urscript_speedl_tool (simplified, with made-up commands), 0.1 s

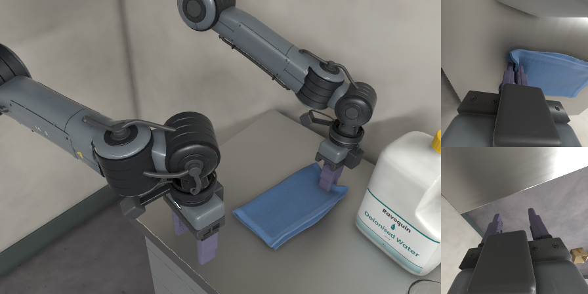R -32 569 391, 0 100 0, 60 0 -80, 58. L 253 684 626, -8 99 -7, -74 -11 -66, 9. Base. Camera 1521, 1 68 73, 100 -2 0

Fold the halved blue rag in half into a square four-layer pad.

right: speedl(in_tool([0.000, 0.000, 0.000, 0.00, 0.00, 0.00]), a=5)
right: rq_move(98)
left: speedl(in_tool([-0.007, 0.021, -0.022, 0.00, 0.00, 0.00]), a=5)
left: rq_move(237)
set_base([0.000, 0.000, 0.00])
